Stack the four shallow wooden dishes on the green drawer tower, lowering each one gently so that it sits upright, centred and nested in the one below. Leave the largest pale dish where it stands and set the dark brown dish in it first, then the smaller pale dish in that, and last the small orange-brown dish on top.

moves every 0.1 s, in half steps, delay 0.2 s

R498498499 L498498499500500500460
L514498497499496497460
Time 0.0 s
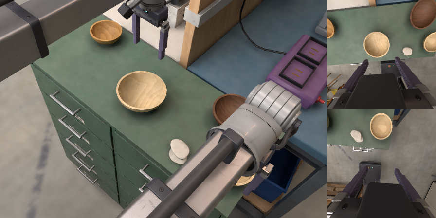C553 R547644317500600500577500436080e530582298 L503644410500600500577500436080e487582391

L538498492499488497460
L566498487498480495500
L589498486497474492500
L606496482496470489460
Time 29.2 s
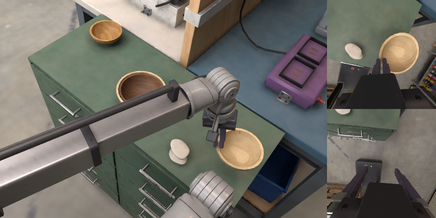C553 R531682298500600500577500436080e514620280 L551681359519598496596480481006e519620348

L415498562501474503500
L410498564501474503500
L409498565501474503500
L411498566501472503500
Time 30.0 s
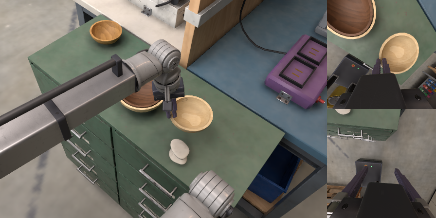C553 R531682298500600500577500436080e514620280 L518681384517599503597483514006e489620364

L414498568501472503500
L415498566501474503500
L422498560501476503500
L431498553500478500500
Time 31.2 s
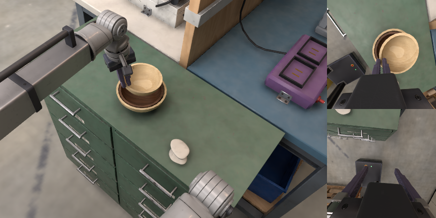C553 R531682298500600500577500436080e514620280 L487682408512599509587486547006e465620382

hold
L501496498
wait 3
R498502499 L501502498
R498516499e500518500 L501514498e501518498
R500534500e500534500 L500532500e500534500
R500546500e500544500 L498546499e500544500
R501548498e500548500 L498548499e498548499
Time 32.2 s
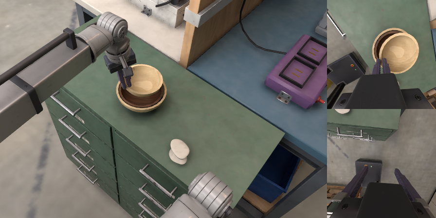C553 R531687298500600500577500436080e514623280 L487686408512599509587486547006e465623382

R499540497e500542500 L498538499e498542499
R498524499e500526500 L500522500e498526499
hold
R500498500
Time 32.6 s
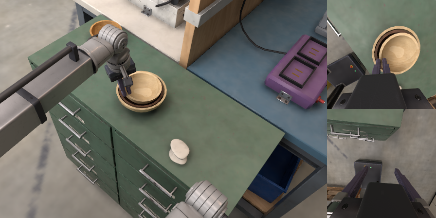C553 R531694298500600500577500436080e514631280 L487694408512599509587486547006e465631382

hold
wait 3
R498500499 L500500500
R498504499 L500502500
R500506500 L498504499
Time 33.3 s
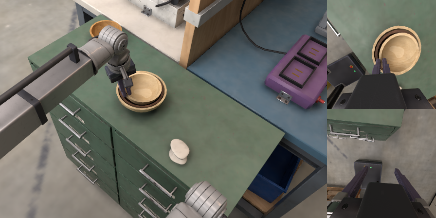C553 R531694298500600500577500436080e514631280 L487693408512599509587486547006e465631382

R501506498 L499506497
R501506498 L501506498
R498506499 L500504500
R500504500 L500502500
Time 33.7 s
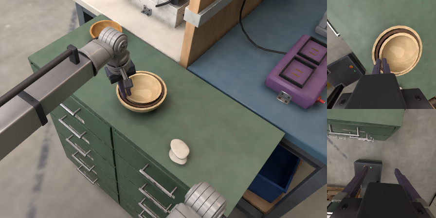C553 R531695298500600500577500436080e514633280 L487695408512599509587486547006e465633382

hold
R500498500 L500498500
hold
hold
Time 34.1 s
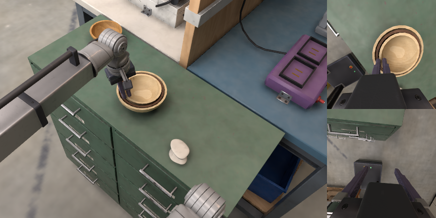C553 R531696298500600500577500436080e514633280 L487696408512599509587485547006e465633382

hold
hold
L500498500500500500524
hold
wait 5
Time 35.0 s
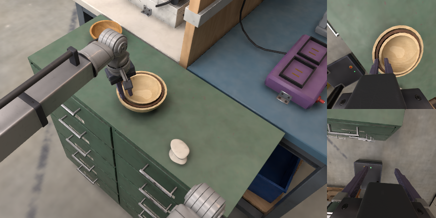C553 R531696298500600500577500436080e514634280 L487696408512599509587485547025e465634382

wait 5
R498496499 L498496499
R498486499e500488500 L498486499e500488500
R500474500e500476500 L498472499e500476500
R501468498e500470500 L500466500e500470500
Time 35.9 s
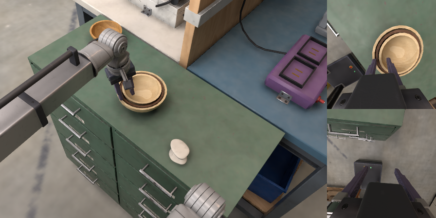C553 R531695298500600500577500436080e514633280 L487695408512599509587485547030e465633382

R501476498e500478500 L500474500e500478500
hold
hold
hold
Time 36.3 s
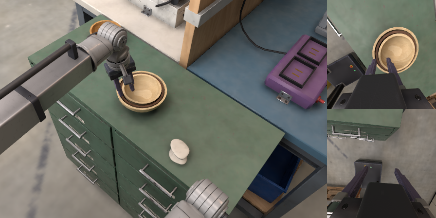C553 R531691298500600500577500436080e514628280 L487690408512599509587485547030e465628382

R498498499 L490498519500496500500
L478498545500490500500
L467498573501484498500
L460498587501482498500
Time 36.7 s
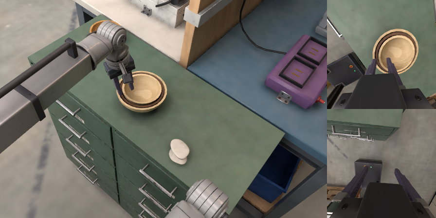C553 R531691298500600500577500436080e514628280 L484690414512599509585485551030e463628386

R500498500 L456498599501478498500
L453496604501476498500
L452496608502476496500
L450496607503478499500
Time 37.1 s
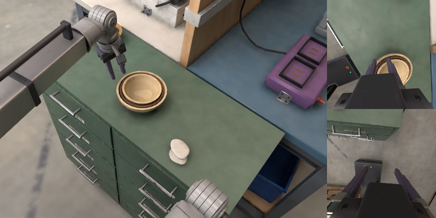C553 R531691298500600500577500436080e514628280 L476690432512599511577484562030e457628403

L451496605503478499500
L450496607503476499500
L453496606501476498500
L453496604501478498500
